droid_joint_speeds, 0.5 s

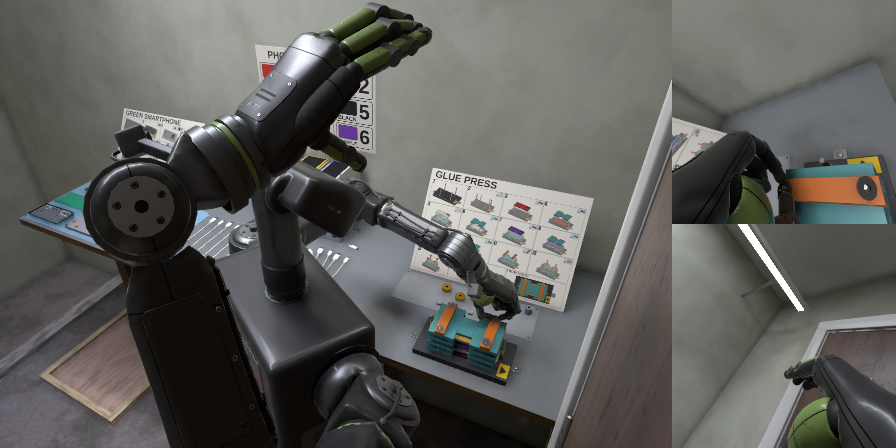R joints 51 140 51 91 -55 74 -140, 56 -200 770, 91 15 -39, 39 4 92, 96, tips 15 -12 123, 21 106 124, 4 106 125, -13 107 122, -28 104 102. L joints 84 26 -92 99 54 -61 53, 517 0 88, 0 0 -100, -87 49 0, 4, tips 17 -32 107, 18 -59 108, 7 -44 68, -10 -42 60, -22 -40 55. Torso joints 442. Base. Camera -173 -555 920, 38 74 -55, 87 -49 -4

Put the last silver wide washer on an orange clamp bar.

[0.00, 0.00, 0.00, 0.00, 0.00, 0.00, 0.00, 0.00, 0.000, 0.000, 0.000, 0.000, 0.000, 0.000, 0.000, 0.000, 0.000, 0.000, 0.000, 0.000, 0.000, 0.000, 0.000, 0.07, 0.00, 0.05, 0.02, 0.07, -0.09, 0.01, 0.83, 0.000, 0.016, 0.002, -0.002, -0.026, 0.003, 0.000, 0.002, 0.008, 0.000, 0.002, 0.005, -0.001, -0.001, 0.003, 0.000, 0.000, 0.000, 0.000]
